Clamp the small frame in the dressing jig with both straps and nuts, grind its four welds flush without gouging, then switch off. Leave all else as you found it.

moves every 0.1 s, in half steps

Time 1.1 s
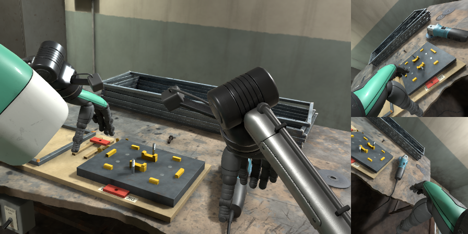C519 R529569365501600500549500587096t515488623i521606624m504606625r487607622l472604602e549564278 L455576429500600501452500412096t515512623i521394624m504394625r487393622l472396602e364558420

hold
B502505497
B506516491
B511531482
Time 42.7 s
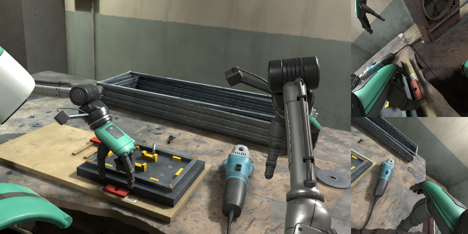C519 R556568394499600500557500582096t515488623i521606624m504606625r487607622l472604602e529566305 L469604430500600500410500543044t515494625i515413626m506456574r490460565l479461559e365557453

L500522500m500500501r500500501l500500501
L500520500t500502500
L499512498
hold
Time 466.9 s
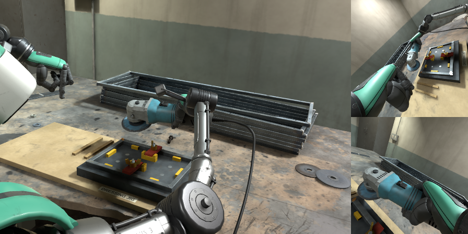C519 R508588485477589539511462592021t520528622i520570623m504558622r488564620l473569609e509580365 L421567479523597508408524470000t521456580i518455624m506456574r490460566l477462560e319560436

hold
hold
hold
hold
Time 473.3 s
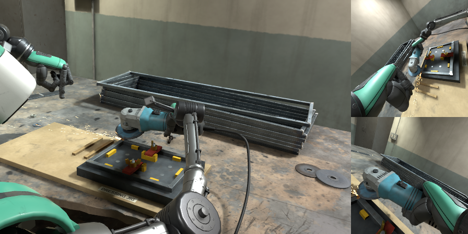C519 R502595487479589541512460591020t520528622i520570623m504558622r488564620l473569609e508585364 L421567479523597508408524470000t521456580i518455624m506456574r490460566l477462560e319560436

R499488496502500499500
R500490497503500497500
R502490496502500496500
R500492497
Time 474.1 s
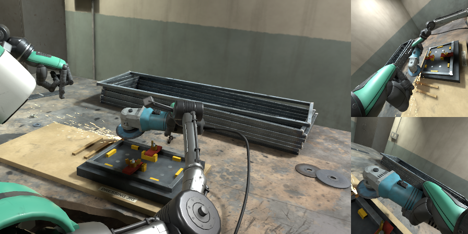C519 R503595487482589541511460591020t521529622i520570623m504558622r488564620l472569609e508585364 L421567479523597508408524470000t521456580i518455624m506456574r490460566l477462560e319560436

hold
Rt499534485i500480495l502498500
hold
hold
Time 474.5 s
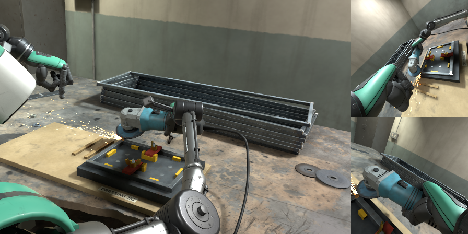C519 R503595487482589541511460591020t521529621i520570623m504558622r488564620l473569609e508584364 L421567479523597508408524470000t521456580i518455624m506456574r490460566l477462560e319560436

hold
hold
hold
hold
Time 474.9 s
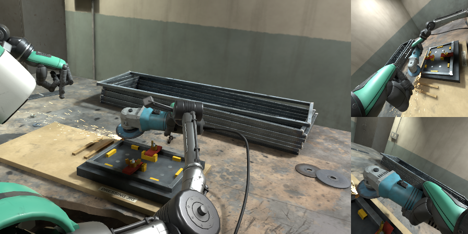C519 R503595487482589541511460591020t521529621i520570623m504558622r488564620l473569609e508584364 L421567479523597508408524470000t521456580i518455624m506456574r490460566l477462560e319560436

hold
hold
hold
R498490494
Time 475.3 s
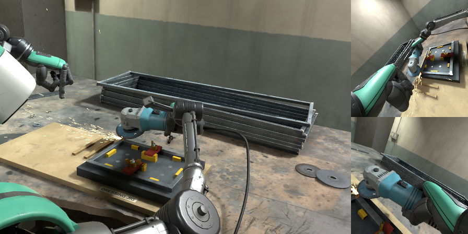C519 R503595487482589541511460591020t521529621i520570623m504558622r488564620l473569609e508584364 L421567479523597508408524470000t521456580i518455624m506456574r490460566l477462560e319560436

hold
R496490493
R498490491
hold
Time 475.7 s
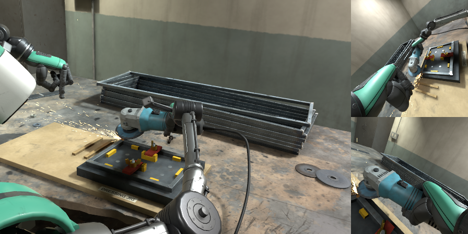C519 R502595486482589541511460591020t521529621i520570623m504558622r488564620l473569609e508585364 L421567479523597508408524470000t521456580i518455624m506456574r490460566l477462560e319560436

R501490492
hold
hold
R499490496
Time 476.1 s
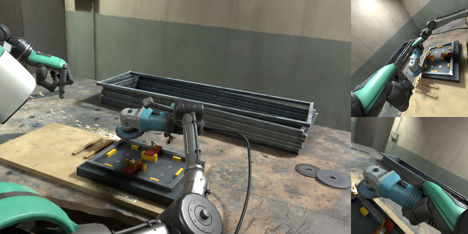C519 R503595486482589541511460591020t521529621i520570623m504558622r488564620l473569609e509585363 L421567479523597508408524470000t521456580i518455624m506456574r490460566l477462560e319560436

hold
Rt498534486l500499500
R499494498502500499500
hold
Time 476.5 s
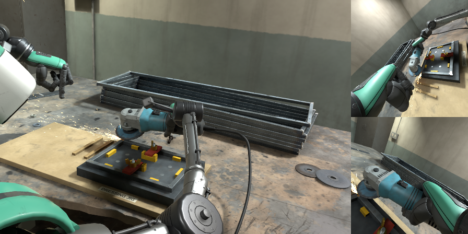C519 R503595486482589541511460591020t521529622i520570623m504558622r488564620l473569609e509585363 L421567479523597508408524470000t521456580i518455624m506456574r490460566l477462560e319560436

R497494497502500496500
R499492496
Rt498533486l502498500
hold
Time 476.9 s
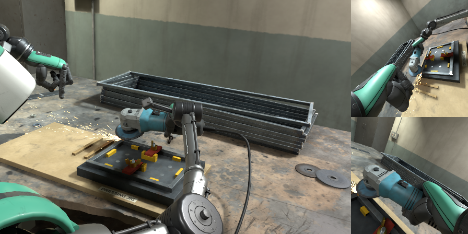C519 R503595485483589542511460591020t521529621i520570623m504558622r488564620l472569609e509585363 L421567479523597508408524470000t521456580i518455624m506456574r490460566l477462560e319560436

R497492500
R497492503
R497492503
R497492503502500499500
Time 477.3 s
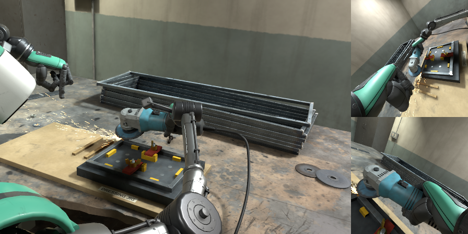C519 R502596486483589541511460591020t521529621i520570623m504558622r488564620l473569609e508585363 L421567479523597508408524470000t521456580i518455624m506456574r490460566l477462560e319560436

hold
R496490501
hold
R497492500
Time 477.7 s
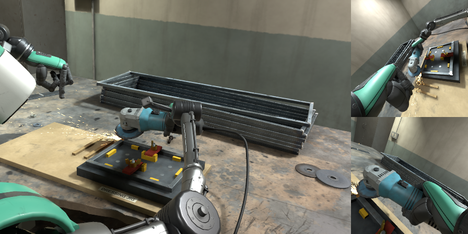C519 R502595487483589541511460591020t521529621i520570623m504558622r488564620l473569609e508585364 L421567479523597508408524470000t521456580i518455624m506456574r490460566l477462560e319560436

hold
hold
R500492497502500496500
hold
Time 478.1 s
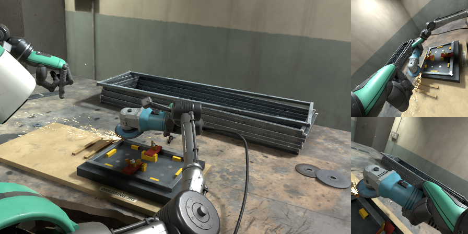C519 R502596487483589541511460591020t521529621i520570623m504558622r488564620l473569609e508585364 L421567479523597508408524470000t521456580i518455624m506456574r490460566l477462560e319560436

hold
R497492497
hold
hold
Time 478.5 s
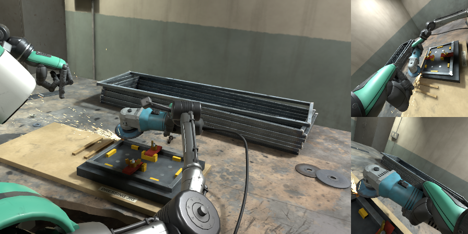C519 R502596487484590541511460591020t521529621i520570623m504558622r488564620l473569609e508585364 L421567479523597508408524470000t521456580i518455624m506456574r490460566l477462560e319560436

hold
hold
hold
hold
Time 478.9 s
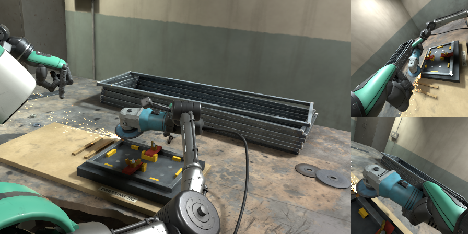C519 R502596487484590541511460591020t521529621i520570623m504558622r488564620l473569609e508585364 L421567479523597508408524470000t521456580i518455624m506456574r490460566l477462560e319560436

Rt497533486i501479494
hold
hold
R500492497503500500500
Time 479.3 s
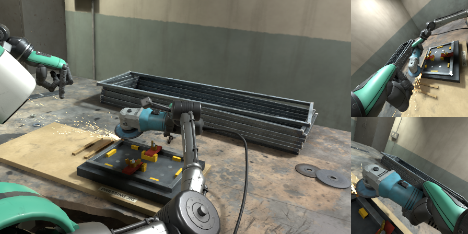C519 R502596487484590541511460591019t521529621i520570623m504558622r488564620l473569609e508585364 L421567479523597508408524470000t521456580i518455624m506456574r490460566l477462560e319560436

R500492494
R502492493
R499490493502498499500
R499490493
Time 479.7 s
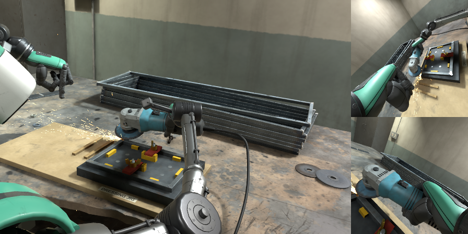C519 R502596486483589542511460591019t521529621i520570623m504558622r488564620l473569609e508585364 L421567479523597508408524470000t521456580i518455624m506456574r490460566l477462560e319560436

R499490493
hold
hold
Rt502533485i500480495l499499500
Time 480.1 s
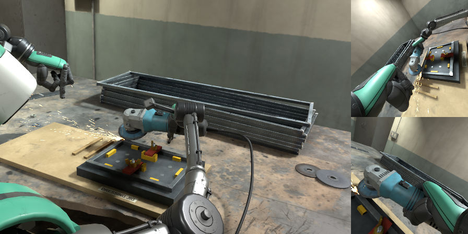C519 R503596486483589541511460591019t518530621i521569623m504558621r488564620l473569609e509585363 L422567479522597508408524470000t521456580i518455624m506456574r490460566l477462560e319560436

hold
hold
Rt502532486l501497500
hold
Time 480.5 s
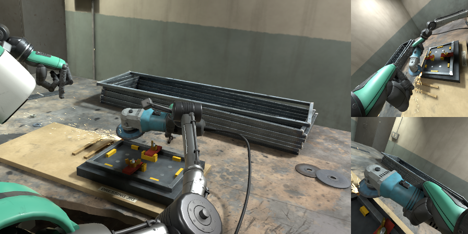C519 R502596486484589541510460591018t518530621i519570623m504558621r488564620l472569609e508585363 L421567479523597508408524470000t521456580i518455624m506456574r490460566l477462560e319560436

hold
hold
Rt501533486l501499500
hold
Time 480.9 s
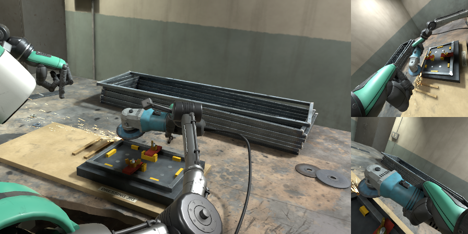C519 R503596486484589542510460591018t518530621i519570623m504558621r488564620l472568609e508585363 L421567479523597508408524470000t521456580i518455624m506456574r490460566l477462560e319560436

hold
hold
hold
hold
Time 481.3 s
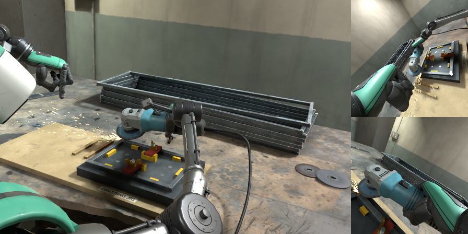C519 R503596486484589542510460591018t518530621i519570623m504558621r488564620l473569609e508585363 L421567479523597508408524470000t521456580i518455624m506456574r490460566l477462560e319560436

hold
R499490498
R498490501
R497490503
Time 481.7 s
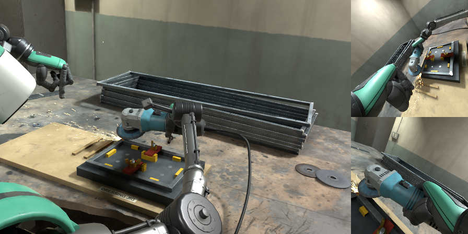C519 R503596486484589541510460591018t518530621i519570623m504558621r488564620l473569609e508585364 L421567479523597508408524470000t521456580i518455624m506456574r490460566l477462560e319560436

R496490501
R496490501t500532486l502498500
hold
hold
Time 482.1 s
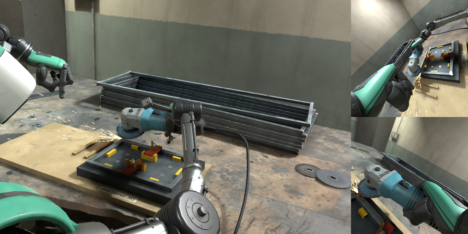C519 R502596487484589542510460591018t518530621i519570623m504558621r488564620l474569609e508585364 L421567479523597508408524470000t521456580i518455624m506456574r490460566l477462560e319560436

R497490497
Rl500499500e502492499
hold
hold
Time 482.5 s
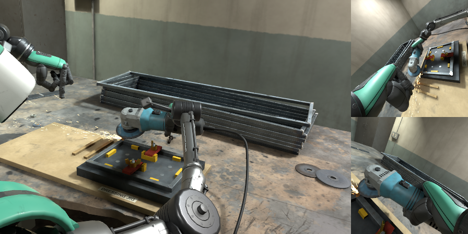C519 R502596487484589542510460591018t518530621i519570623m504558621r488564620l473569609e508584364 L421566479523597508408524470000t521456580i518455624m506456574r490460566l477462560e319560436

hold
hold
hold
hold
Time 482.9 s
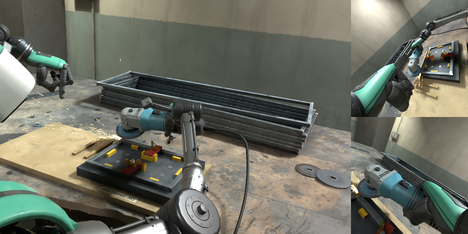C519 R502596487483589541510460591018t518530621i519570623m504558621r488564620l473569609e508584364 L421567479523597508408524470000t521456580i518455624m506456574r490460566l477462560e319560436

hold
hold
hold
hold
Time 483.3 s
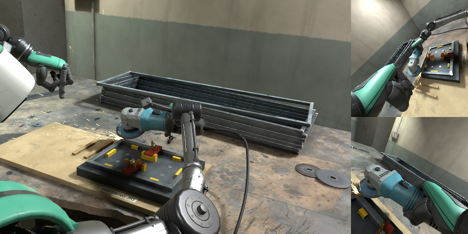C519 R502596487484589542510460591018t518530621i519570623m504558621r488564620l473569609e508584364 L421567479523597508408524470000t521456580i518455624m506456574r490460566l477462560e319560435

Rt499532486i501480495l501498500
hold
R499490493
R498490491502500499500
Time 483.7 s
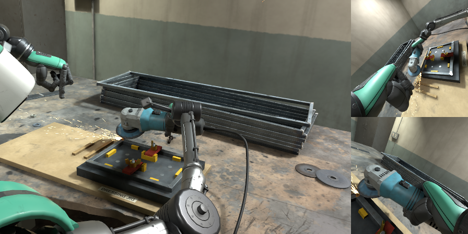C519 R502596487484589542510460591018t518530621i520570623m504558621r488564620l473569609e508584364 L421567479523597508408524470000t521456580i518455624m506456574r490460566l477462560e319560435

R499490490
R501490492
hold
R500490494
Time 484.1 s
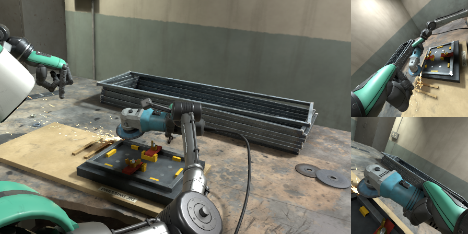C519 R502596486484590542510460591018t518530621i520570623m504558621r488564620l473569609e508584363 L421567479523597508408524470000t521456580i518455624m506456574r490460566l477462560e319560435

hold
hold
R499490496501500502500
hold
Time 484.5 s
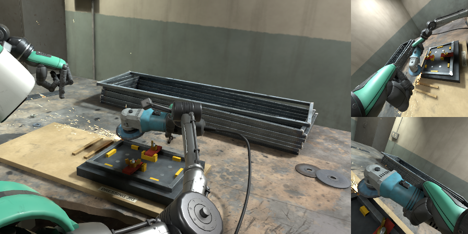C519 R502596486484590541510460591018t518530621i520570623m504558621r488564620l473569609e509585363 L421567479523597508408524470000t521456580i518455624m506456574r490460566l477462560e319560436

hold
hold
hold
hold
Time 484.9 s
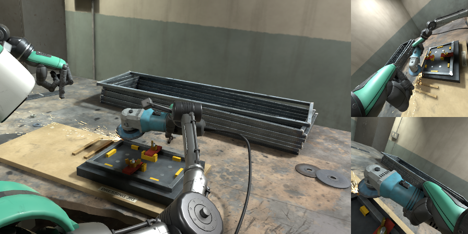C519 R502596486484590541511460591018t518530621i520570623m504558621r488564620l473569609e509585363 L421567479523597508408524470000t521456580i518455624m506456574r490460566l477462560e319560436

R499490498
hold
hold
hold
